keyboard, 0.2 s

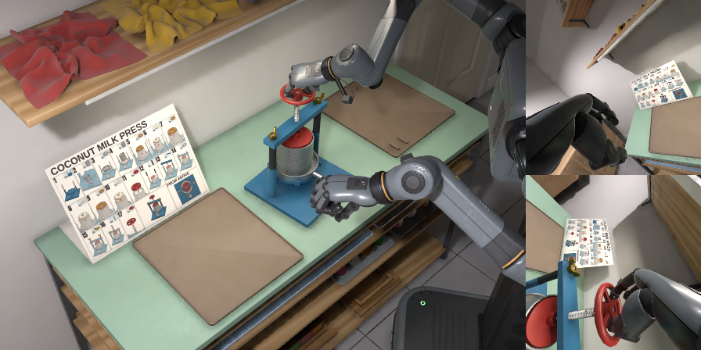R 97 1102 1441, -15 86 49, -99 -16 -2, 10, tips 10 29 122, 25 66 124, 6 45 63, -14 43 56. L 133 1004 909, -33 94 7, 92 34 -20, 24, tips 17 -18 124, 26 -74 125, 6 -44 75, -13 -40 66. Base. Camera 2236, 0 70 71, 100 0 0

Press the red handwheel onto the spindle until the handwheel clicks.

R> r2 x10
